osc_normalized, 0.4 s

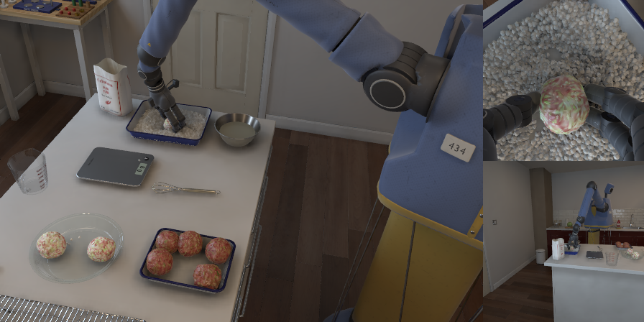R 28 -1000 939, -31 8 -95, 27 96 -1, 46, tips 0 -35 176, 15 33 178, -15 34 178. Base. Camera 1088 -60 1890, -67 -40 -62, -55 83 6

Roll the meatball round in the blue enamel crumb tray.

[-0.022, 0.088, 0.004, -0.230, -0.622, -0.186, 0.59, 0.000, 0.000, 0.000, 0.000, 0.000, 0.000, 0.000, 0.000, 0.000, 0.000, 0.000, 0.000]
